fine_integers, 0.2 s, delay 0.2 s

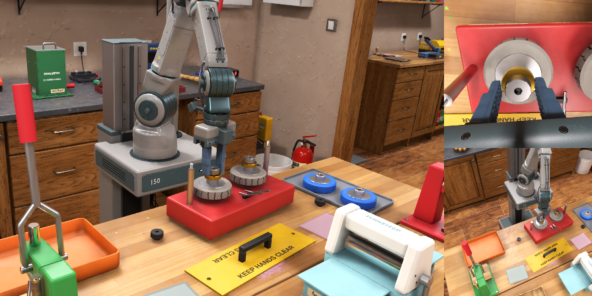R 439 -61 142, 0 0 -100, -18 98 0, 41. Base. Camera 1319 -788 599, -72 61 -33, 63 77 7
43928,-6087,14205,-2815,31274,-45,4076,0,0,0

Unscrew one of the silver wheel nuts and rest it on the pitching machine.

43932,-6078,14208,-2827,31273,-50,76,1,0,-3
